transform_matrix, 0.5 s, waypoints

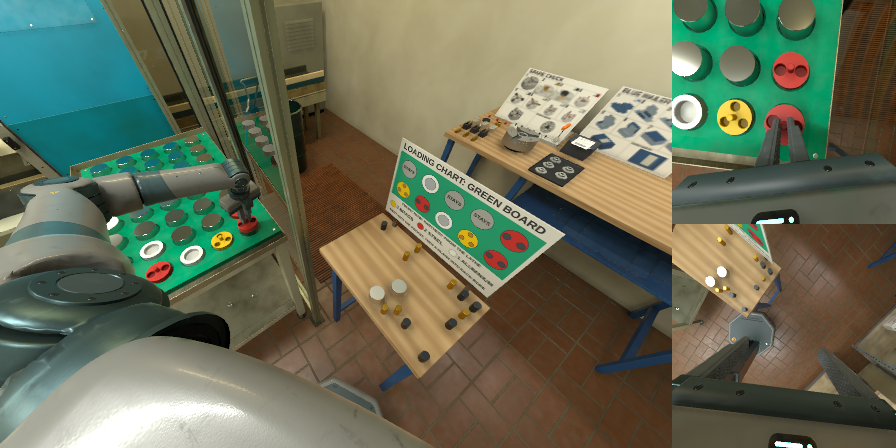R 333 -359 484, 0 0 -100, 0 -100 0, 128. L 515 601 82, 6 26 -96, 97 -24 0, 13. Base. Head 25 50. Camera 124 33 762, 58 27 -77, 42 -91 0
right matrix: 1.000 0.000 0.001 0.333 0.000 -1.000 0.002 -0.359 0.001 -0.002 -1.000 0.484; gripper: 0.128
left matrix: 0.230 0.971 0.064 0.515 0.937 -0.238 0.256 0.601 0.264 0.001 -0.965 0.082; gripper: 0.013
base: 0.000 0.000 0.000
head: 0.437 0.871

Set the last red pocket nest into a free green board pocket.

right matrix: 1.000 0.000 0.001 0.333 0.000 -1.000 0.003 -0.359 0.001 -0.003 -1.000 0.484
left matrix: 0.229 0.971 0.066 0.516 0.939 -0.238 0.248 0.601 0.257 0.005 -0.967 0.078; gripper: 0.000
